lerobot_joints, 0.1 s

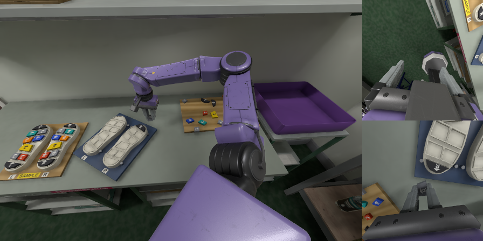R joints 133 63 42 104 78 93 -114, 490 -346 933, 0 0 -100, 88 47 0, 23. L joints 152 52 44 92 -16 -120 69, 484 332 1131, 0 0 -100, 0 -100 0, 94. Torso joints 703. Base. Head -54 48. Camera 96 -64 1417, 39 -54 -75, -81 -59 0
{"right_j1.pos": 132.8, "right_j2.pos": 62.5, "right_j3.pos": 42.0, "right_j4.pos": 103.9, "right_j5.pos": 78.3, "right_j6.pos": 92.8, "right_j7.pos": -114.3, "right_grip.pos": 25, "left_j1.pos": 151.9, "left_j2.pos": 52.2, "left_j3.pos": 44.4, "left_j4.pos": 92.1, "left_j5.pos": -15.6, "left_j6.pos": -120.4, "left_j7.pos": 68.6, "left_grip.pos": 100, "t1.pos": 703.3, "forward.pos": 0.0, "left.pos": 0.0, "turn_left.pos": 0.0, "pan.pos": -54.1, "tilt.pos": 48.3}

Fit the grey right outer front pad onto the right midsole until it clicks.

{"right_j1.pos": 129.1, "right_j2.pos": 55.5, "right_j3.pos": 44.7, "right_j4.pos": 101.5, "right_j5.pos": 82.4, "right_j6.pos": 89.6, "right_j7.pos": -133.7, "right_grip.pos": 0, "left_j1.pos": 151.9, "left_j2.pos": 52.2, "left_j3.pos": 44.4, "left_j4.pos": 92.1, "left_j5.pos": -15.5, "left_j6.pos": -120.4, "left_j7.pos": 68.6, "left_grip.pos": 100, "t1.pos": 703.2, "forward.pos": 0.0, "left.pos": 0.0, "turn_left.pos": 0.0, "pan.pos": -54.0, "tilt.pos": 48.2}
